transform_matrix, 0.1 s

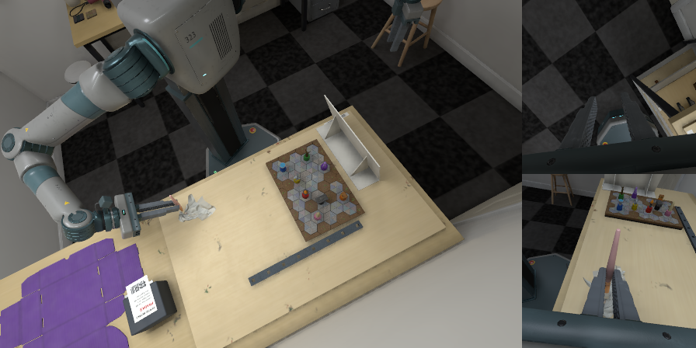R 278 -455 963, 33 72 -61, 91 -42 0, 12. L 519 536 977, 1 -1 -100, 64 -77 1, 42. Base. Camera 720 -365 1700, -34 22 -91, 77 63 -14
right matrix: 0.250 0.908 0.335 0.278 0.551 -0.418 0.722 -0.455 0.796 0.004 -0.605 0.963; gripper: 0.012
left matrix: 0.768 0.640 0.006 0.519 0.640 -0.768 -0.006 0.536 0.000 0.008 -1.000 0.977; gripper: 0.042
base: 0.000 0.000 0.000

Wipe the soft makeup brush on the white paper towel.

right matrix: 0.187 0.950 0.251 0.281 0.576 -0.313 0.755 -0.430 0.796 0.003 -0.605 0.975; gripper: 0.000
left matrix: 0.768 0.640 0.006 0.519 0.640 -0.768 -0.007 0.537 0.000 0.009 -1.000 0.977
